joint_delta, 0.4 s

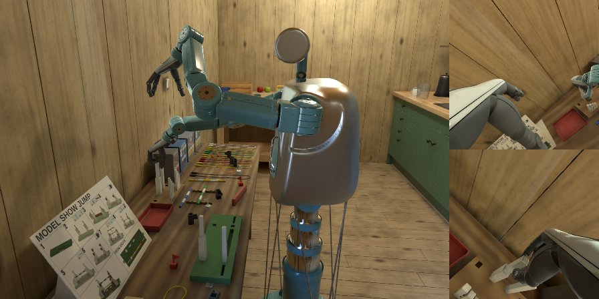R joints 68 18 -62 52 40 -56 32, 681 -182 170, 0 0 -100, 100 3 0, 12, tips 15 28 124, 15 66 125, 6 44 75. L joints 100 4 -47 77 45 -115 50, 541 40 547, 0 0 -100, -100 0 0, 96, tips 15 12 123, 21 -106 124, 4 -106 125. Torso joints 365. Base. Camera 149 1280 725, 13 -94 -30, -99 -14 -1

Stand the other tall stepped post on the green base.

R500498500498499502500494t500504500i501495500m500500500
